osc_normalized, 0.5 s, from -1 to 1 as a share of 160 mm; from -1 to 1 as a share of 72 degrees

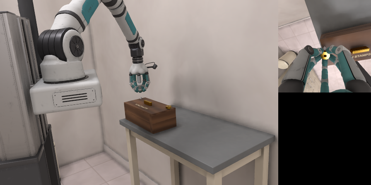R 402 478 154, 0 -1 -100, -75 -67 1, 21, tips 0 -18 146, 19 -6 146, 12 16 146, -10 15 147, -16 -5 147. Base. Camera 136 -840 463, 19 95 -24, 97 -21 -8

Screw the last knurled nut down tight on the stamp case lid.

[-0.006, 0.009, -0.093, 0.000, 0.000, 0.000, 0.92, 0.000, 0.000, 0.000, 0.000, 0.000, 0.000, 0.000, 0.000, 0.000, 0.000, 0.000, 0.000, 0.000, 0.000, 0.000, 0.000, 0.000, 0.000]
